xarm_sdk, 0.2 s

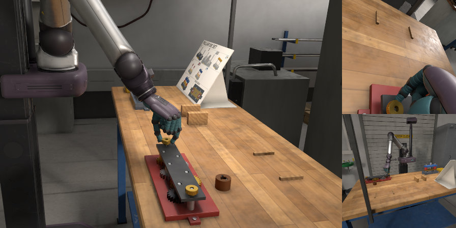R 385 -361 73, 1 0 -100, 87 -49 1, 12, tips 14 27 124, 15 64 125, 7 45 63, -10 43 56, -22 42 51. Base. Camera 181 -1253 447, 22 92 -31, 97 -22 4
arm.set_servo_cartesian([384.8, -361.0, 72.7, 179.6, -0.2, 61.0])
arm.set_gripper_position(110)
arm.move_thumb(13.8, 27.1, 124.2)
arm.move_index(15.1, 64.4, 125.1)
arm.move_middle(6.7, 44.6, 62.7)
arm.move_ring(-10.0, 43.0, 55.6)
arm.move_little(-21.8, 41.6, 51.0)
base.move(0.0, 0.0, 0.0)

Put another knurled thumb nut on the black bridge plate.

arm.set_servo_cartesian([384.9, -360.8, 72.2, 179.7, -0.1, 63.0])
arm.set_gripper_position(103)
arm.move_thumb(13.4, 26.1, 124.2)
arm.move_index(15.1, 65.0, 125.1)
arm.move_middle(6.7, 44.9, 63.4)
arm.move_ring(-10.1, 43.3, 55.4)
arm.move_little(-21.4, 41.6, 51.0)
